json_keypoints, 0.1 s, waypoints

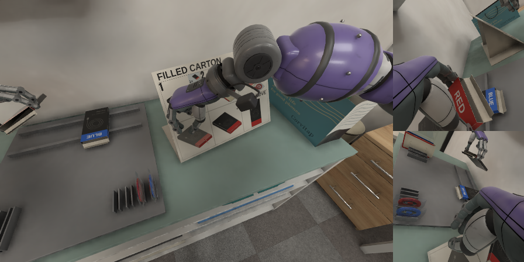R 426 -86 189, 2 8 -100, 50 86 8, 14, tips 15 32 125, 23 61 125, 6 61 125, -10 40 66. L 620 335 190, 11 -31 -94, -32 89 -33, 85, tips 15 4 125, 24 -96 126, 6 -96 126, -10 -43 56. Base. Head -19 49. Camera 167 -25 488, 62 -21 -76, -32 -95 0
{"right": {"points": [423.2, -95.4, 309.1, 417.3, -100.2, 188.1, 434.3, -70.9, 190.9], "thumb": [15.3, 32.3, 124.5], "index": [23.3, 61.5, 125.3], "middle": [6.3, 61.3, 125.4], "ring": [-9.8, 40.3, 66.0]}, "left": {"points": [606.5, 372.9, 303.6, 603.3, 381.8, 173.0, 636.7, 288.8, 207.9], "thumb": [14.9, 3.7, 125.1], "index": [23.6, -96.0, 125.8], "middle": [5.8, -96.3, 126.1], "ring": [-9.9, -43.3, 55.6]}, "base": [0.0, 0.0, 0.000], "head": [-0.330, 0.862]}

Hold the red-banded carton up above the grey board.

{"right": {"points": [417.5, -43.7, 303.5, 411.8, -47.9, 182.5, 428.6, -18.2, 185.5], "thumb": [15.4, 32.3, 124.5], "index": [23.3, 61.7, 125.3], "middle": [6.3, 62.2, 124.4], "ring": [-9.8, 39.7, 65.7]}, "left": {"points": [606.1, 372.4, 303.5, 605.3, 374.6, 175.3, 634.0, 294.6, 205.5], "thumb": [15.4, -1.0, 125.9], "index": [23.8, -92.0, 127.1], "middle": [5.6, -94.7, 126.2]}, "base": [0.0, -0.6, 0.000], "head": [-0.330, 0.852]}
